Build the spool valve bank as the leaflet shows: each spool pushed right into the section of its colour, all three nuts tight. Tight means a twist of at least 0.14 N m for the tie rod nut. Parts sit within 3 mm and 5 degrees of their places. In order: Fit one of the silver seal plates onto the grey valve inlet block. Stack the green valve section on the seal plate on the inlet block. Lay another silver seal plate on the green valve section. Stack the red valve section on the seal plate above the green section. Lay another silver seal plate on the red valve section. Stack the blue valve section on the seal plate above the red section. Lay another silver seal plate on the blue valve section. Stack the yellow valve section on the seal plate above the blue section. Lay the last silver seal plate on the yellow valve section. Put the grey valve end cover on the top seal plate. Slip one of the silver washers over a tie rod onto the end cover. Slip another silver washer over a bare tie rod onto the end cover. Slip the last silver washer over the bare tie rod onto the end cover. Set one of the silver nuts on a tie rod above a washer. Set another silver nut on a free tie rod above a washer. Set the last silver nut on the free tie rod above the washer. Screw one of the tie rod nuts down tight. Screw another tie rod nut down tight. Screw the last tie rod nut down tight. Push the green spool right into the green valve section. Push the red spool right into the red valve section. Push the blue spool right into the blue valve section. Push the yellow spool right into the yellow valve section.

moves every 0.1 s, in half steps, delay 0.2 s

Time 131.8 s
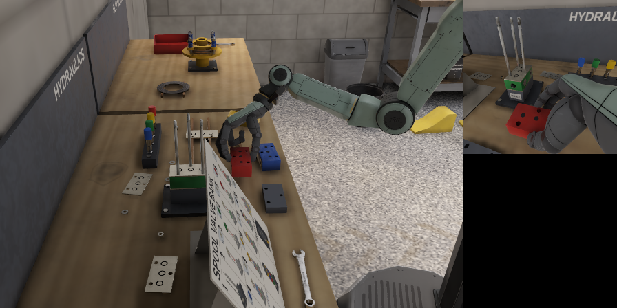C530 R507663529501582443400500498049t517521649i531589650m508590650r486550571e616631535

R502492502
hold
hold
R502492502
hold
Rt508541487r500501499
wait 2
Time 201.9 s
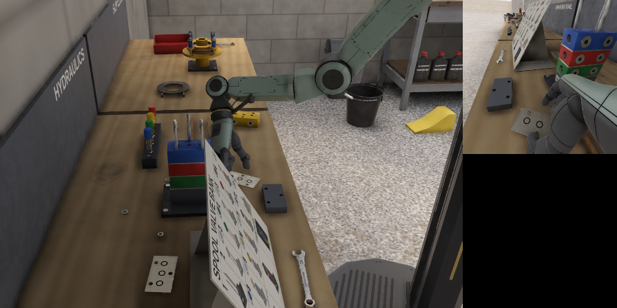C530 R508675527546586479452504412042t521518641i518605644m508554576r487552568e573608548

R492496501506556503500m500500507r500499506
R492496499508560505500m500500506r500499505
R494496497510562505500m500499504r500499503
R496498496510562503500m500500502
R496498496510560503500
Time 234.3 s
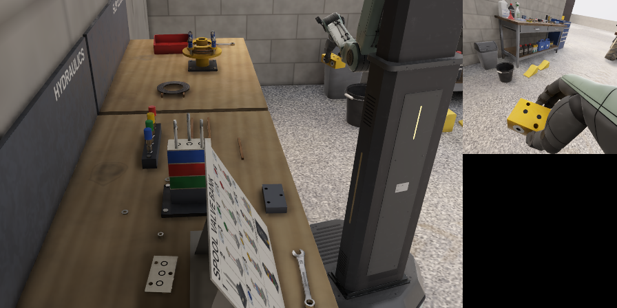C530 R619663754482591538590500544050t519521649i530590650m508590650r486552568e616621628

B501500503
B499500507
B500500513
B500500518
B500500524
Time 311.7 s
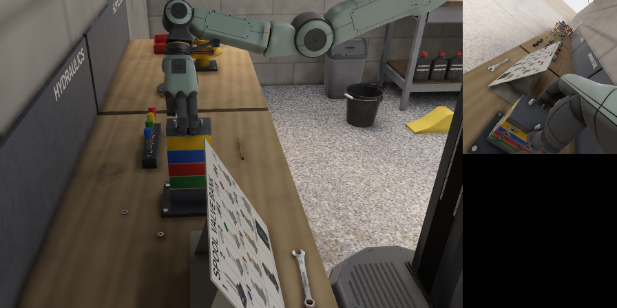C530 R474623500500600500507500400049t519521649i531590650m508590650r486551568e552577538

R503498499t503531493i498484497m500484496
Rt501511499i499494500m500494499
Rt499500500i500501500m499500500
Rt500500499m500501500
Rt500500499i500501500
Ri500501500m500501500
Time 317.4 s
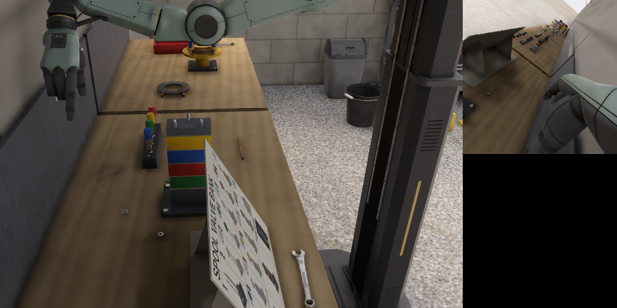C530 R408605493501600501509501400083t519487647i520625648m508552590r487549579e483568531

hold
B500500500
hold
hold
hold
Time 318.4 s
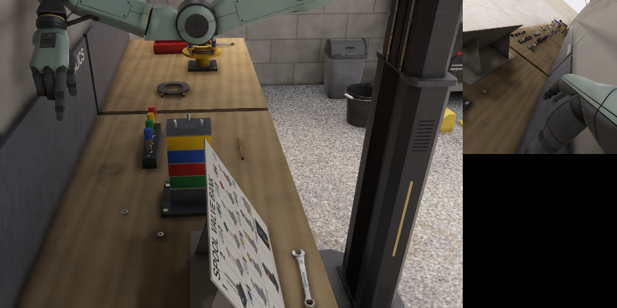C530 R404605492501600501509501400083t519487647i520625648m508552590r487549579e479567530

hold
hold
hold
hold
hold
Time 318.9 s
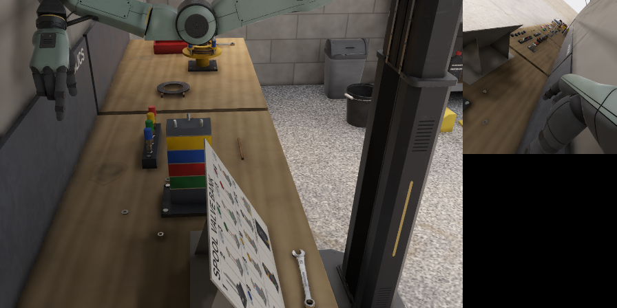C530 R404605492501600501509501400083t519487647i520625648m508552590r487549579e479567530

hold
hold
hold
R508520498500498500500t500508501i499490502
R519546495t500511501i499487502
R530570492500496500500t500513501i500486501
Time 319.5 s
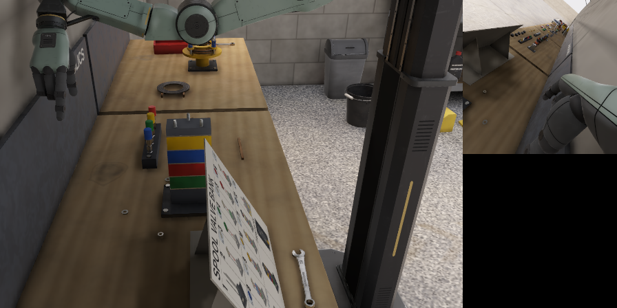C530 R404605492501600501509501400083t519487647i520625648m508552590r487549579e479567530

R540584491t500511500i500489500
R546594490499496502500t500511500i500489499
R548600489499496502500t500510499i500490493
R550600490500496500500t500510494i501490488
R550600490498496499500t501511486i502491484
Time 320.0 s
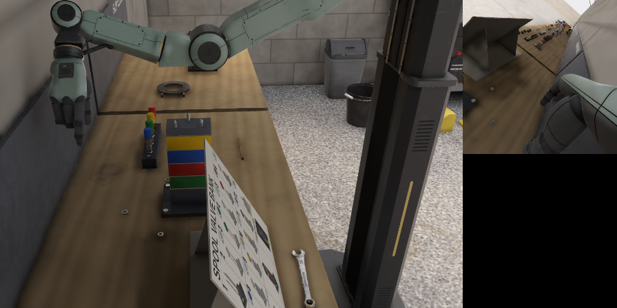C530 R413625490500600501512501401055t519505649i519605650m508552590r487549579e487586530

R548600489498496499500t502510483i502491488
R547600491500496500500t502508486i502491493
R539598493499496502500t501508493i501490498
R529594494499496502500t501509497i501494499
R517578498t500505500i500500499
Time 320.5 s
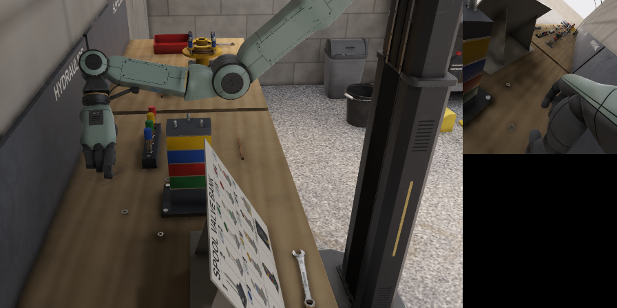C530 R427653487501600500516500401029t522522631i522587631m508552590r487549579e501605529

R507556500t500501499i501496498m500500498r500500499
R502528501t500498500i500499500m500500499r500500501
R500508500t500501500i500498501
Rt500504500m500500501r500500501
Rt500503499i500497499r500500499
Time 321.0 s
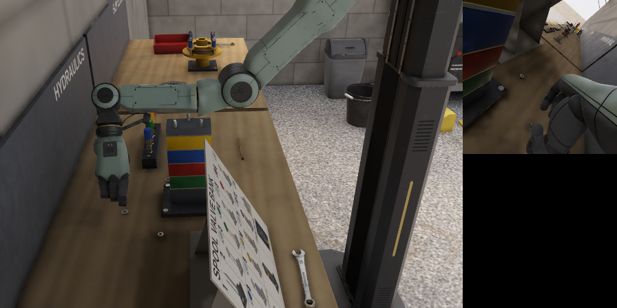C530 R431671487500600500517500402018t522529628i523580629m508552589r487549579e505609529

Rt501509497i502490496m500500497r500500497
Rt500501500i500501500m500500501r500500499
R500508500m500500501r500500501
R499522502
R497534501
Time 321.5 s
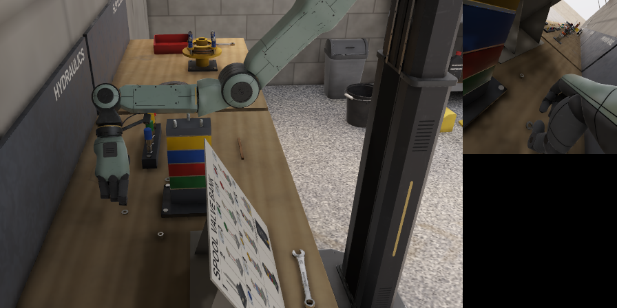C530 R431671487500600500517500402009t523536627i524575628m508552588r487549578e505609529

R496538500
R497534501500500500500
R500528500
R500522500
R500514500
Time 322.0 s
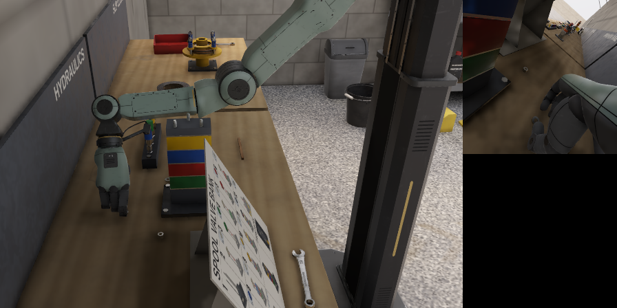C530 R431679487500600500517500402015t522533628i523580630m508552590r486549580e503607529

R500506500
R500502500
R500502500i500500501
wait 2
Rt500503501i500497501
Rt500504500i500495500
Rt500504500
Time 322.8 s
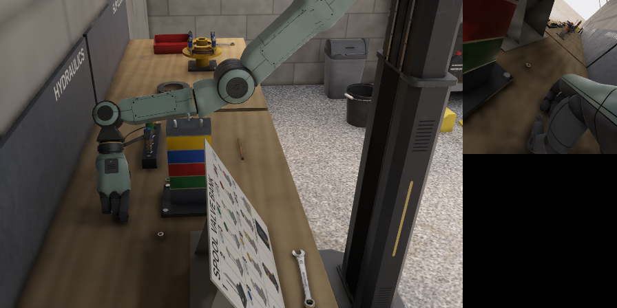C530 R430683487500600500517500402014t522533628i523580630m508552590r486549580e503606529

Rt500503500i500495500
Ri500496500
Rt500502500i500496501
Rt500502500i500496501
Rt500503500i500496501
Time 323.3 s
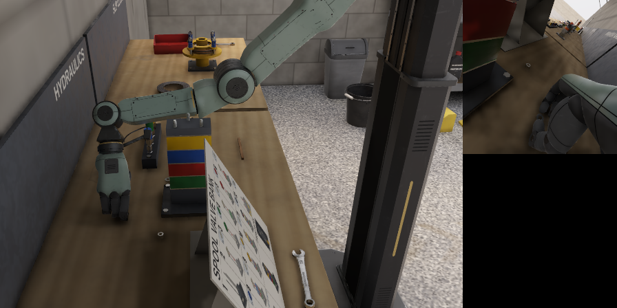C530 R430683487500600500517500402006t522538629i524573630m508552590r486549580e503606529

Rt500503500i501495500
Rt500500499i500499499
Rt500502498i500497498m500500498r500500498
Rt501505497i501496497m500499496r500500496
hold
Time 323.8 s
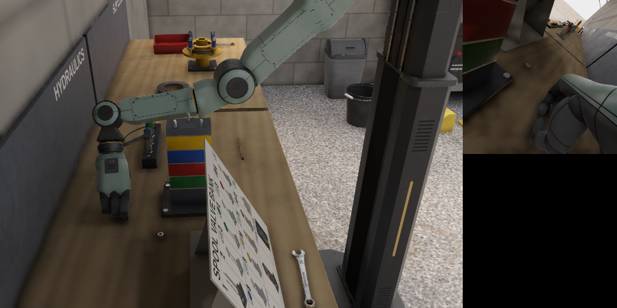C530 R430683487500600500517500401003t522539629i524570631m508552590r486549580e503606529

Rt501506498i501495499m500500496r500500496
R500498500m500500496r500500497
R500490500m500500496r500500497
R500476500m500500496r500501497
R500460500
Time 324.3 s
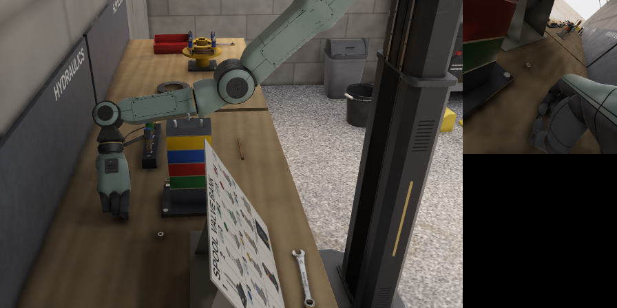C530 R431683487500600500517500401003t522539629i525569631m508552584r487549574e503606529

R500454500t501506498i501494497m500500496r500501497
R500454500
R500466500m500501497r500501497
R500484500
hold
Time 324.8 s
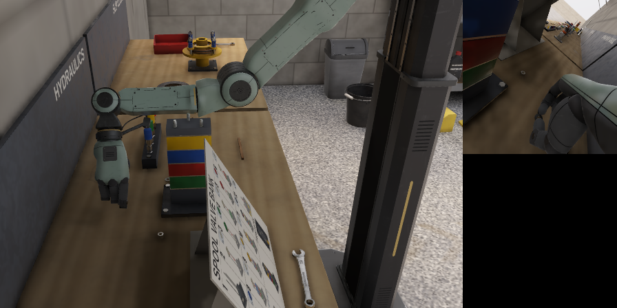C530 R430673487500600500517500401002t522539629i525569631m508552578r486550570e505608529

Rm500501499r500501499
hold
R500496500
R500486500e498484499
R500472500e498468499
R500458500e500460500
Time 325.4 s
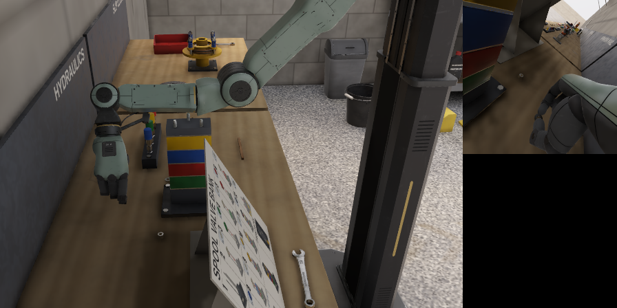C530 R431671487500600500517500402003t522539629i525569631m508554576r486552567e505608529

R502448501e500460500
R500450500e500458500
R500456500e498458499
R500460500e498458499
R500460500e500458500
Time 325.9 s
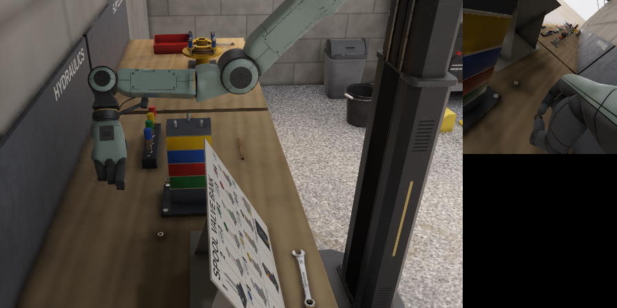C530 R431659487500600500517500402003t522539629i525569631m508554576r486552567e505598529

R500458500e500458500
R500460500e500458500
R500462500e500458500
R500468500e498458499
R500482500e498470499
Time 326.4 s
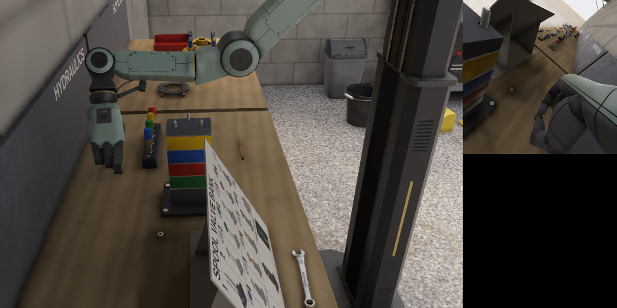C530 R431647487500600500517500402003t522539629i525569631m508554576r486552567e505586529

hold
hold
hold
hold
hold
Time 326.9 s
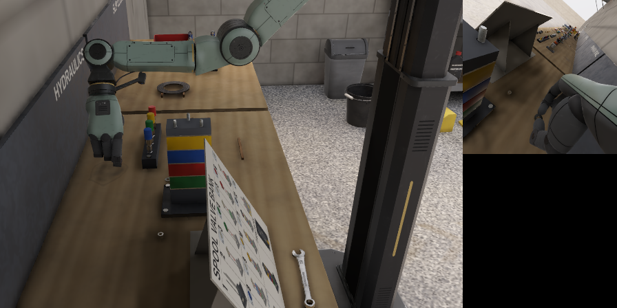C530 R431643487500600500517500402003t522539629i525569631m508554576r486552567e505580529

R503492502500512500500
R509482505500524500500
R516472509500532500500
R522464510500536500500
R528460512500538500500
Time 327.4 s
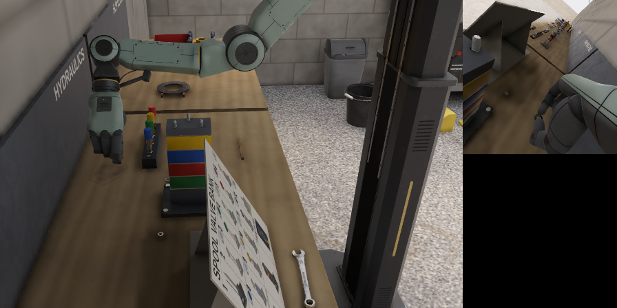C530 R432640487500600500505500400003t522539629i525569631m508554576r486552567e508584530

R532458512500540500500
R535456511500542500500
R540456512498544499500
R545456510498546499500
R551456511501550498500
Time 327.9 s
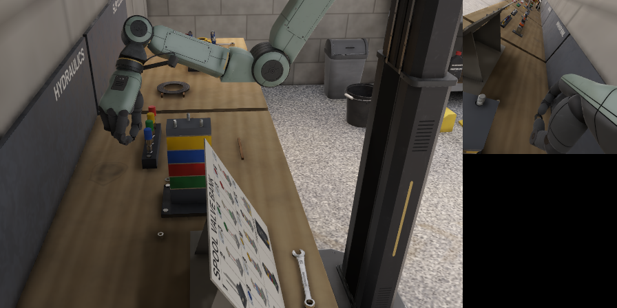C530 R440629491499600500467500406003t522539629i525569631m508554576r486552567e525596533

R557458513501554498500
R563462511500556500500
R565468508501558498500
R560476508501556498500
R548486505501548498500
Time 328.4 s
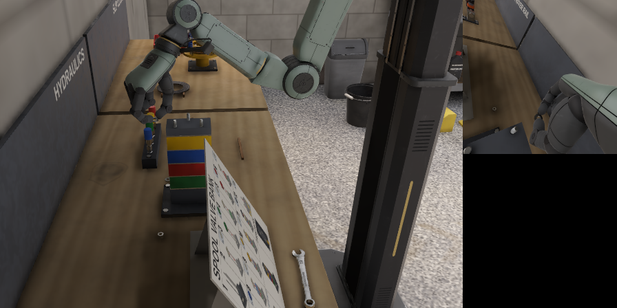C530 R455617494499600499425499434003t522539629i525569631m508554576r486552567e545605534

R536498502501538498500
R521510500501526498500
R507516500503514499500
R503512499
R500504500
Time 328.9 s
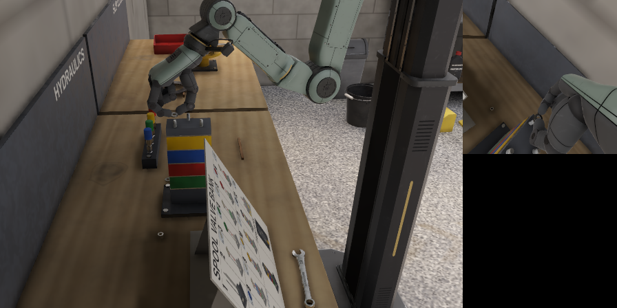C530 R466616495500600499406500466003t522539629i525569631m508554576r486552567e558608534

hold
hold
R500504500
R500508500498500499500
R500508500
R500506500
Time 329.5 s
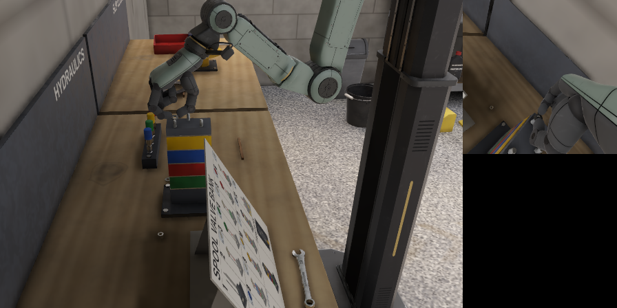C530 R466617495500600500406500467003t522539629i525569631m508554576r486552567e559608534

R500506500
R500506500
R500506500
R500506500
hold
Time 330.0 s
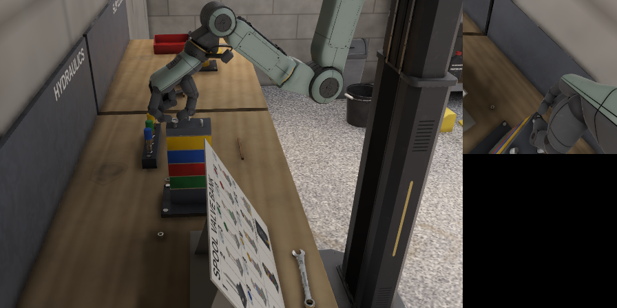C530 R466619495500600500406500467003t522539629i525569631m508554576r486552567e560608535

hold
hold
R500504500
R500508500
R500510500
R500510500
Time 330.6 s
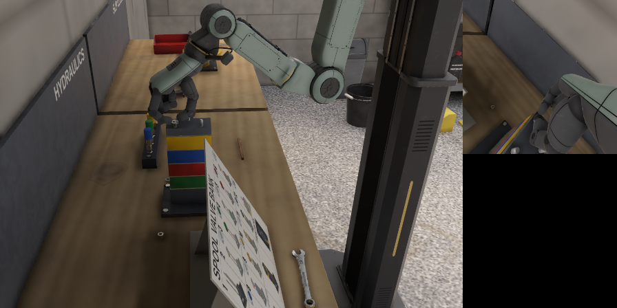C530 R466620495500600500406500467003t522539629i525569631m508554576r486552567e561608535

R500510500
R500508500
hold
hold
Rt502505498i501496498
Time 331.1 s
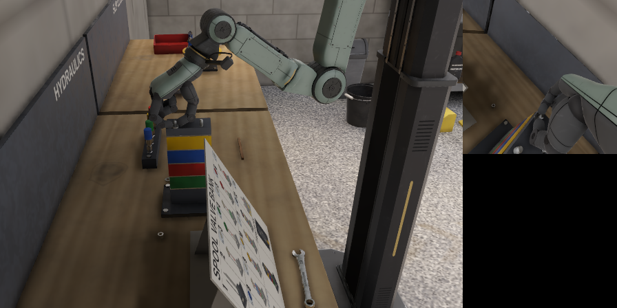C530 R466623495501600500406500467003t522539629i525569631m508554576r486552567e562609535

Rt500502499i500498499
Rt500499500i500501500
hold
Rt500498500i500502500
Rt500497500i499505500m500499505r500498504
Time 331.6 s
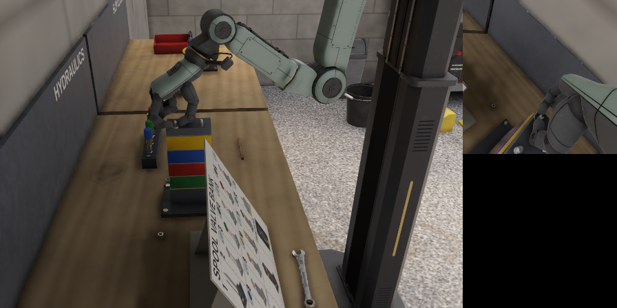C530 R466623495500600500406500467003t522539629i525569631m508554576r486552567e562609536

Rt500494500i499508499m500498508r500497507
Rt500493501i499508500m500499510r500497508
Rt500496500m500500508r500499507
Rt500499499i499503500m500501505r500500505
R500498500t500501499m500500503
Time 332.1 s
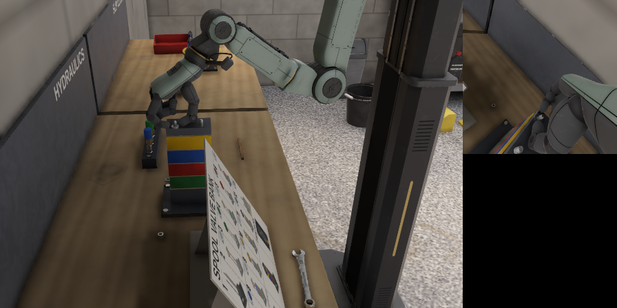C530 R466623495500600500406500467012t522533629i524577631m508552584r487548574e562609536

R500482500r500500502
R502466501500502500500m500500501
R500460507500508500500
R500464516500514500500
R498478538500526500500
